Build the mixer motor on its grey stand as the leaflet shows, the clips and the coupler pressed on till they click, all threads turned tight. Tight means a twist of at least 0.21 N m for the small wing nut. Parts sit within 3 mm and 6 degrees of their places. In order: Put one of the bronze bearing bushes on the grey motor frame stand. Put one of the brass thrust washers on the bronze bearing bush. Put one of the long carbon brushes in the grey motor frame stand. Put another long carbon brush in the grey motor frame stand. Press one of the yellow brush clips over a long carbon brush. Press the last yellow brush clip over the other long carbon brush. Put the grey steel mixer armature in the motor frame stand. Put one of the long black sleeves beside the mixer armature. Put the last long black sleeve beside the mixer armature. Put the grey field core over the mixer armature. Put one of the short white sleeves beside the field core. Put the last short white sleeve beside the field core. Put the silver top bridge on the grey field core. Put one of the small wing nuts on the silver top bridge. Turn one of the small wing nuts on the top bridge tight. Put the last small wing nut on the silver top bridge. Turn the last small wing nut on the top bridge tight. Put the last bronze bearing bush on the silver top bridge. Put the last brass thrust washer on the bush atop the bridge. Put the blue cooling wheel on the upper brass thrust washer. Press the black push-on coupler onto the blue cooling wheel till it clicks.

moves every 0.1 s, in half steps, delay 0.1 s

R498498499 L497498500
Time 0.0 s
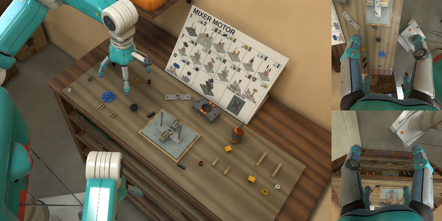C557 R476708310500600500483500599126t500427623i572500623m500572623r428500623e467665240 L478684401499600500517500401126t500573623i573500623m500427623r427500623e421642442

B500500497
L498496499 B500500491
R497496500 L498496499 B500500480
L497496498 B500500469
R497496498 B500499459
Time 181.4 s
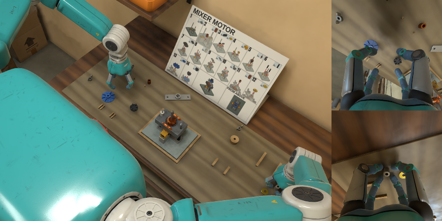C557 R609752336499600500401499516027t500480623i521500623m500520623r479500623e578654288 L469730429500600500567500574060t500537623i536500623m500463623r463500623e409640444

Rt500505500i496500500m500495500r504500500
Rt500505500i496500500m500495500r504500500
Rt500505500i496500500m500495500r505500500
Rt500505500i496500500m500495500r505500500
Rt500505500i496500500m500495500r505500500
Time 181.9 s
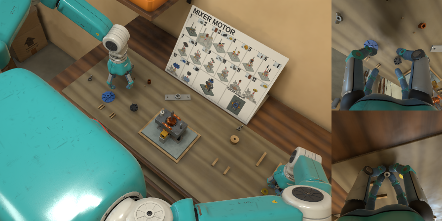C557 R609752336500600500401500516012t500488623i515500623m500513623r485500623e578654288 L469730429500600500567500574060t500537623i536500623m500463623r463500623e409640444

Rt500500499i496500500m500500499r505500500
Ri499500500m500500499r505500500
Rt500506497i495500497m500493496r505500497
Rt500512495i488500493m500485493r511500493
Rt500515493i483500490m500480490r516500489
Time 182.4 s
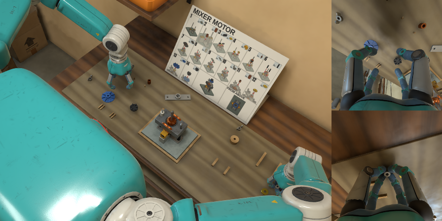C557 R609752336500600500401500516011t500489623i513500623m500513623r489500624e578654288 L469730429500600500567500574060t500537623i536500623m500463623r463500623e409640444

Rm500481490r516500490
Ri483500490m500481489
Rm500480488r516500490
Rt500514492
Ri483500490r517500490
Ri482500490m500479488
R497494500i482500489m500479487r518500489
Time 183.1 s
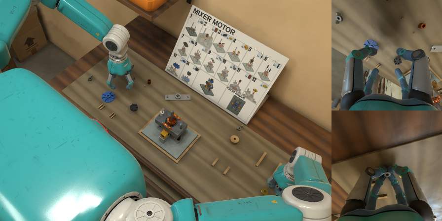C557 R609752336499600500401499516007t500491623i512500622m500511623r490500623e578654288 L469730429500600500567500574060t500537623i537500623m500463623r463500623e409640444

R492476504
R483458512500498497500
R460448530500494497500
R438448547500494500500e496458517
R427448557499492502500e493458528
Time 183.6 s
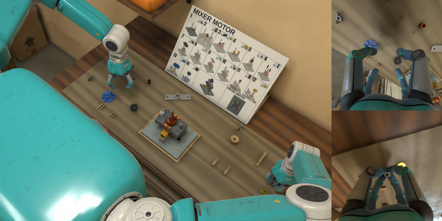C557 R605745339501600500401501515007t500491623i511500622m500511623r490500623e578648287 L469730429500600500567500574060t500537623i537500623m500463623r463500623e409640444

R425450560499492502500e492466532
R426450558500492500500e490468531
R427450557500492500500e489472535
R427450557500494500500e487472538
R426450558500494500500e484472541
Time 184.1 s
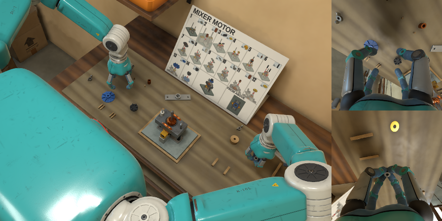C557 R586732355501600500400501508007t500491623i511500622m500511623r490500623e576639295 L469730429500600500567500574060t500537623i537500623m500463623r463500623e409640443

R426450558502492501500e482472544
R425450557502492501500
R424452554500492500500
R420454551499492502500
R412462544499492502500e471476548
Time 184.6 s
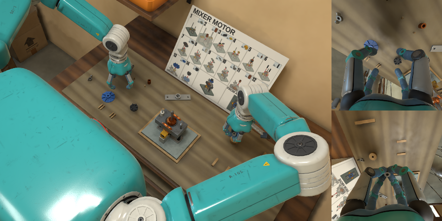C557 R566720371501600500400501501007t500491623i511500622m500511623r490500623e571632307 L469730429500600500567500574060t500537623i537500623m500463623r463500623e409640444

R405470534500494500500
R400480521500494500500
R397488512500492500500
R395494505500492500500e467482540
R399498503502494501500
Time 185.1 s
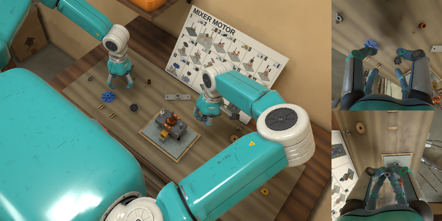C557 R541714379500600499400500494007t500491623i511500622m500511623r490500623e563627319 L469730429500600500567500574060t500537623i537500623m500463623r463500623e409640444

R429510501502496501500
R464520499500496500500
R487518497
hold
hold
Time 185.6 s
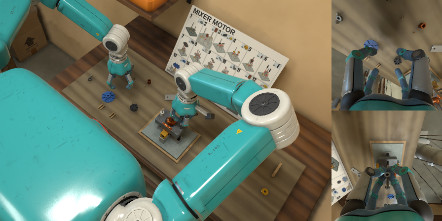C557 R526717380500600500401500490007t500491623i511500622m500511623r490500623e558626326 L469730429500600500567500574060t500537623i537500623m500463623r463500623e409640444

hold
hold
hold
hold
R498500496
R499502494
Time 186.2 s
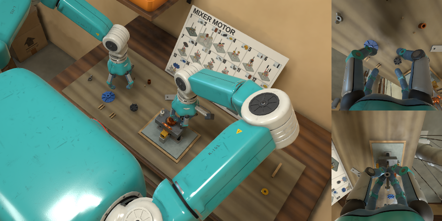C557 R526717380500600500401500490007t500491623i511500622m500511623r490500623e558626326 L469730429500600500567500574060t500537623i537500623m500463623r463500623e409640444

R499504494
R500506497
R498508499
R498508499
R500506497m501479488
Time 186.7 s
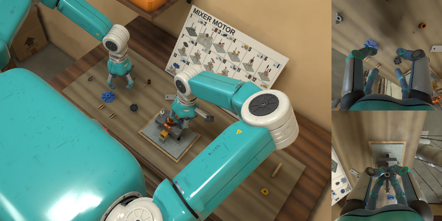C557 R526719379500600500401500490007t500491623i511500622m500511623r490500623e558628327 L469730429500600500567500574060t500537623i536500623m500463623r463500623e409640444

Rm501479488
Rm501479488
Rm501479488
R498498499m501479488
R498510499m501479487
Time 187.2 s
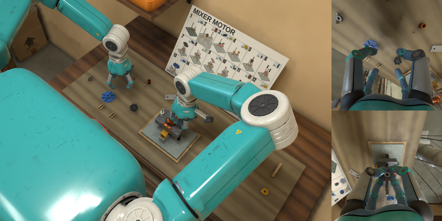C557 R526720379500600500401500490007t500491623i511500622m500511624r490500623e558628327 L469730429500600500567500574060t500537623i536500623m500463623r463500623e409640444

R500522500m501479487
R501528498m501479487
R501526498m501479487
R500518500m501479487
R500510500m501479487
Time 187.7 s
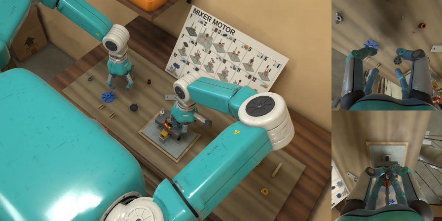C557 R526726379500600499401500490007t500491623i511500622m500511624r490500623e558632328 L469730429500600500567500574060t500537623i537500623m500463623r463500623e409640444

Rm502479487
Rm502479487
Rm502479487
Rm502479487
Rt500511494i486500492m501484491r514500492
Rt500504498i495500497m500494497r505500497
Rt500499500i501500500m500501500r499500500
Rt500498500i502500500m500502500r498500500
Rt500497500i503500500m500503500r497500500
Rt500496500i504500500m500504500r496500500
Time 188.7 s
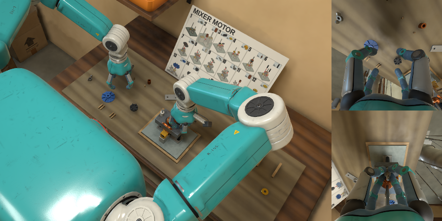C557 R526727379500600500401500490011t500489624i513500623m500513624r489500623e558633329 L469730429500600500567500574060t500537623i537500623m500463623r463500623e409640444

Rt500489500i511500500m500510499r489500500
Ri509500500
Ri505500500m500506499
hold
hold
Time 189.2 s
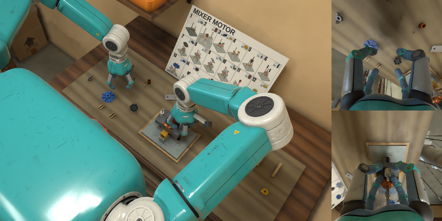C557 R526727379500600500401500490031t500478624i523500623m500522623r479500623e558633329 L469730429500600500567500574060t500537623i537500623m500463623r463500623e409640444

hold
R498494499
R497474497e498482496
R501452496e500466487
R520440485501496498500e513462469
R540444470500490500500e525466451
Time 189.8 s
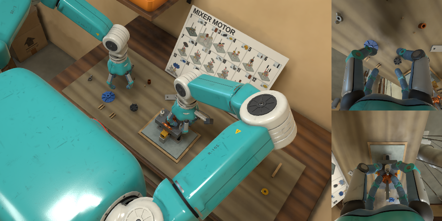C557 R526721379500600500401500490032t500478624i522500623m500523623r477500623e558629327 L469730429500600500567500574060t500537623i536500623m500463623r463500623e409640444

R561476457500484500500e537484440
R574510447500482500500e541506438
R580528444500480500500e541518438
R580530444500480500500e538518435
R580528444500480500500e533516434
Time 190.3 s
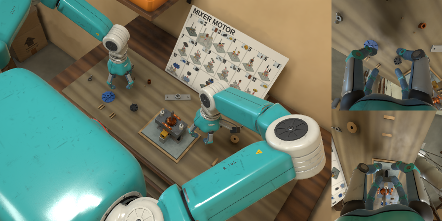C557 R545720366500600500403500474032t500478624i522500623m500523623r477500623e567627312 L469730429500600500567500574060t500537623i537500623m500463623r463500623e409640444

R580528444500480500500e528518438
R580528444500480500500e524518439
R576528446500480500500
R561520457501484498500
R544514469500490497500
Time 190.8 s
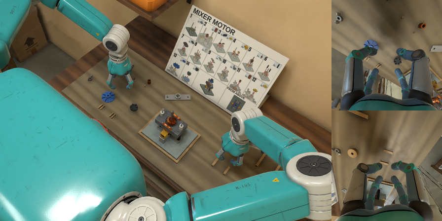C557 R565728352499600500410500457032t500478624i522500623m500523623r477500623e575632295 L469730429500600500567500574060t500537623i537500623m500463623r463500623e409640444

R521506484498494499500
hold
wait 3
R498496499
L498496499
R498496499e500502497 Le498502499
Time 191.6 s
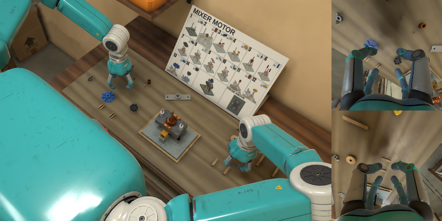C557 R570730349500600500411500454032t500478624i522500623m500523623r477500623e576633291 L469730429500600500567500574060t500537623i536500623m500463623r463500623e409640444

Re498506496 Le496506499
R498496499e498510493 L498496499e493510499
R498494499e498512490 Le493512499
Re497514487 Le493514499
Re497518487 Le491514498
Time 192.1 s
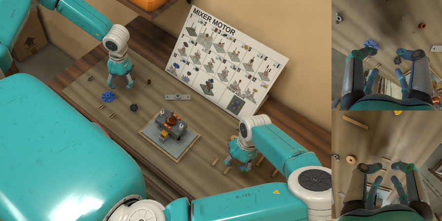C557 R570730349500600500411500454032t500478624i522500623m500523623r477500623e575635290 L469730429500600500567500574060t500537623i536500623m500463623r463500623e407642443

Re497520487 Le491516498
Re496520486 L498496499e491518498
Re496522486 Le490520497
Re497526485 Le490522497
R498496499e497526485 Le490522497
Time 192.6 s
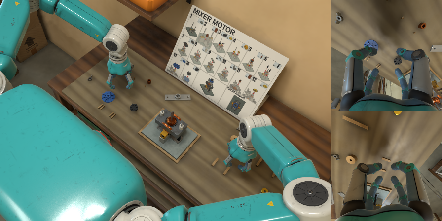C557 R569730349500600500411500454032t500478624i522500623m500523623r477500623e574640286 L469730429500600500567500574060t500537623i536500623m500463623r463500623e405646443

Re497524487 Le491520498
Re496522489 L497498497e493520496
Re498520490 Le494518498
Re498518493 L498498499e494518498
R498498499e498514493 Le497514497
